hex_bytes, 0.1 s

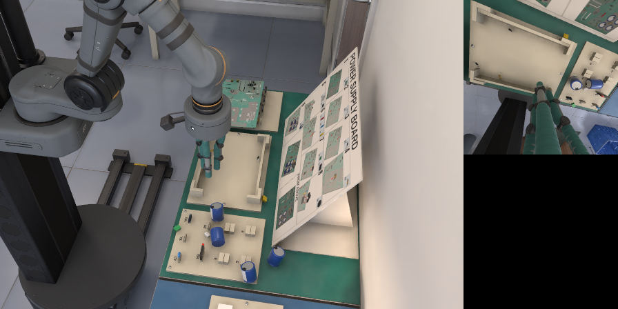R -51 901 800, -1 100 1, 79 1 -61, 20. Base. Camera 1775, 0 73 68, 100 0 0

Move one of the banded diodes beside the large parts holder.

7D38117F27FC8098E2DA6800800800
